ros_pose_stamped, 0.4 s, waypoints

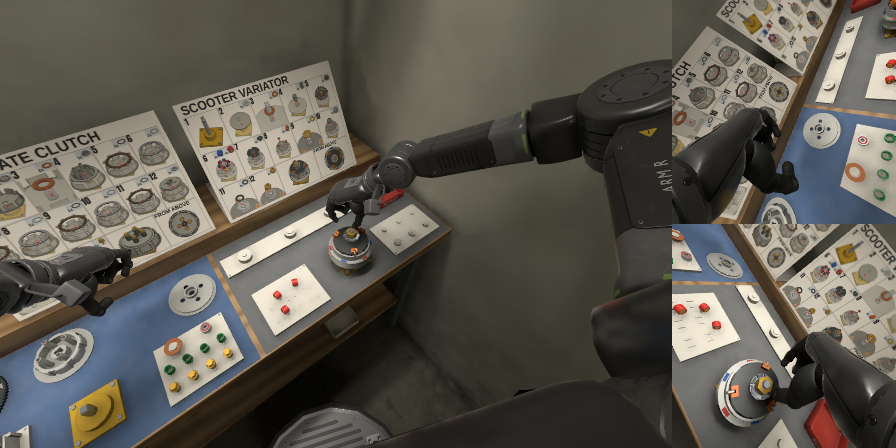R 510 -162 118, 0 0 -100, 64 77 0, 21, tips 13 21 125, 15 70 125, 7 43 74, -10 40 66, -21 39 60. L 423 299 162, 0 0 -100, -94 33 0, 26, tips 16 -18 106, 16 -75 107, 6 -43 74, -10 -40 66, -22 -39 60. Base. Head -15 50. Camera 66 -21 665, 62 -17 -77, -26 -97 0
right_pose: {position: {x: 0.5104, y: -0.1618, z: 0.1181}, orientation: {x: -0.339, y: -0.941, z: 0.002, w: 0.001}}
right_gripper: {position: 0.0207}
right_thumb: {thumb_x: 0.0134, thumb_y: 0.0210, thumb_z: 0.1248}
right_index: {index_x: 0.0154, index_y: 0.0703, index_z: 0.1251}
right_middle: {middle_x: 0.0067, middle_y: 0.0431, middle_z: 0.0739}
right_ring: {ring_x: -0.0100, ring_y: 0.0404, ring_z: 0.0660}
right_little: {little_x: -0.0215, little_y: 0.0389, little_z: 0.0595}
left_pose: {position: {x: 0.4228, y: 0.2987, z: 0.1623}, orientation: {x: -0.578, y: 0.816, z: 0.000, w: 0.002}}
left_gripper: {position: 0.0260}
left_thumb: {thumb_x: 0.0161, thumb_y: -0.0184, thumb_z: 0.1063}
left_index: {index_x: 0.0162, index_y: -0.0755, index_z: 0.1074}
left_middle: {middle_x: 0.0061, middle_y: -0.0434, middle_z: 0.0741}
left_ring: {ring_x: -0.0098, ring_y: -0.0403, ring_z: 0.0661}
left_little: {little_x: -0.0216, little_y: -0.0394, little_z: 0.0597}
base: {forward: 0.0000, left: 0.0000, turn_left: 0.000}
head: {pan: -0.262, tilt: 0.872}

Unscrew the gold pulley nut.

right_pose: {position: {x: 0.4940, y: -0.1370, z: 0.1181}, orientation: {x: -0.339, y: -0.941, z: 0.002, w: 0.000}}
right_gripper: {position: 0.0161}
right_thumb: {thumb_x: 0.0154, thumb_y: 0.0260, thumb_z: 0.1238}
right_index: {index_x: 0.0153, index_y: 0.0694, index_z: 0.1251}
right_middle: {middle_x: 0.0066, middle_y: 0.0430, middle_z: 0.0740}
right_ring: {ring_x: -0.0100, ring_y: 0.0405, ring_z: 0.0662}
right_little: {little_x: -0.0213, little_y: 0.0389, little_z: 0.0596}
left_pose: {position: {x: 0.4237, y: 0.3000, z: 0.1617}, orientation: {x: -0.578, y: 0.816, z: 0.000, w: 0.002}}
left_gripper: {position: 0.0261}
left_thumb: {thumb_x: 0.0160, thumb_y: -0.0182, thumb_z: 0.1063}
left_index: {index_x: 0.0161, index_y: -0.0755, index_z: 0.1074}
left_middle: {middle_x: 0.0061, middle_y: -0.0435, middle_z: 0.0744}
left_ring: {ring_x: -0.0099, ring_y: -0.0403, ring_z: 0.0662}
left_little: {little_x: -0.0211, little_y: -0.0391, little_z: 0.0589}
base: {forward: -0.0001, left: -0.0001, turn_left: 0.000}
head: {pan: -0.262, tilt: 0.871}
